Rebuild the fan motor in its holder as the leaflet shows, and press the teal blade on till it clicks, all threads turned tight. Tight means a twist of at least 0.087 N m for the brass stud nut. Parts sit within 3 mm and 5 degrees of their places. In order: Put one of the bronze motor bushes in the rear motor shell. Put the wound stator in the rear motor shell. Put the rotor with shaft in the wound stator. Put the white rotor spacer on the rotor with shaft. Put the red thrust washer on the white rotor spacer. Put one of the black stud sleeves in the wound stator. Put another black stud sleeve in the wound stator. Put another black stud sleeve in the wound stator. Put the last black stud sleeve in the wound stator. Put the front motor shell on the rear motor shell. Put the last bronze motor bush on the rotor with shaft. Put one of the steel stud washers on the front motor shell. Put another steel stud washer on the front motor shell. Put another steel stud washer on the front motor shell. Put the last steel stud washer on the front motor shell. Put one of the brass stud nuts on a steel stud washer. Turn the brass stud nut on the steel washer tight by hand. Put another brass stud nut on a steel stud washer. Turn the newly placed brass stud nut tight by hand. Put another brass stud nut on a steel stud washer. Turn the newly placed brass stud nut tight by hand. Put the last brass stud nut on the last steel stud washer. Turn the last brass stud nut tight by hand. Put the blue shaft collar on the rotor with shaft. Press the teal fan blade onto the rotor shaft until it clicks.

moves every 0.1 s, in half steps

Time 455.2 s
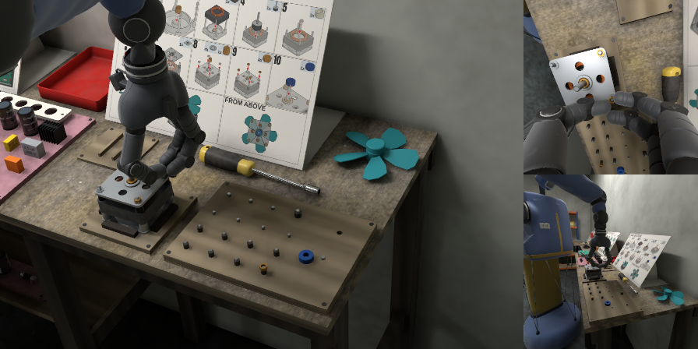C539 R452678480500600500574500568000t500489659i515513661m485504658e439559378

R499498502498514499500t500499500i500501500e501500503
R500498504500470500500t500498500i500502500m500502500
R502498505500430500500t500497500i500504500m500504500
R502498505500410500500t500496500i500505500m500505500e496480511
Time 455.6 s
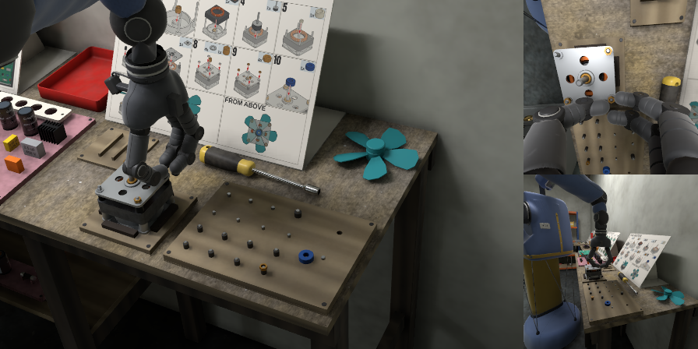C539 R452678481500600500550500587002t500486659i515516661m485507657e438558379

R501498507500402500500i500501500m500507502
R500496509500400500500i500499499m500507502e494476515
R499498506500402500500e492476514
R498496508502402501500
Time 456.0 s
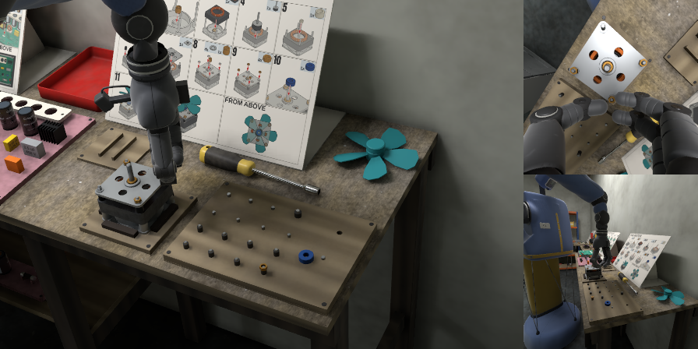C539 R452678482500600500479500598008t500484659i515516660m485514659e437552383

R496498507500402500500m500502501e494478515
R495496509500400500500e492472519
R493498508500402500500t500504500i500496500m500497501e491474516
R493498505500410500500t500505500i500495500m500495500e492480514
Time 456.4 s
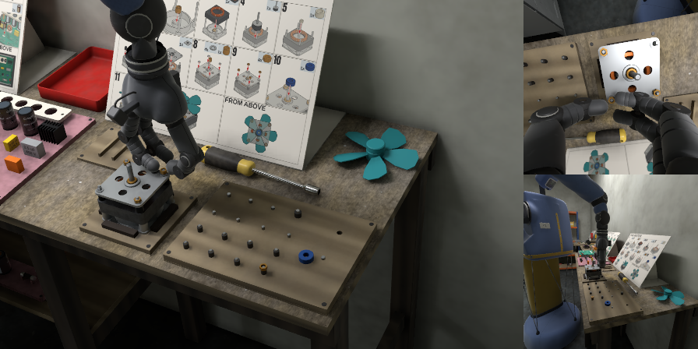C539 R452678484500600500418500558006t500485659i515514660m485513660e435546386

R494496503500424500500t500505500i500495500m500495500e494484511
R496496503500460500500t500504500i500495500m500495500
R499498502500500500500t500501498i500498498m500499499
R502498501500544500500t500503497i500496497m500498498
